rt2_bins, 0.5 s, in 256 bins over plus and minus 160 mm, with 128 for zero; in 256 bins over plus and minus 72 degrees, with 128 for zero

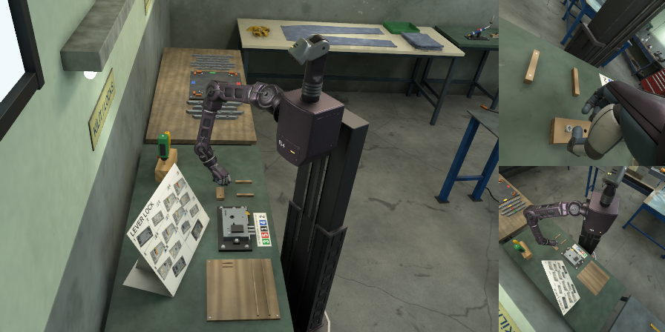R 148 -375 38, 0 0 -100, -49 87 0, 12, tips 14 22 91, 14 57 92, 6 37 62, -8 34 56, -18 33 50. Base. Camera 1017 941 1270, -50 -64 -58, -82 57 7

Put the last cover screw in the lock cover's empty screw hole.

0 129 128 119 128 128 129 215 128 128 128 128 128 128 128 128 128 128 128 128 128 128 128 128 128 128
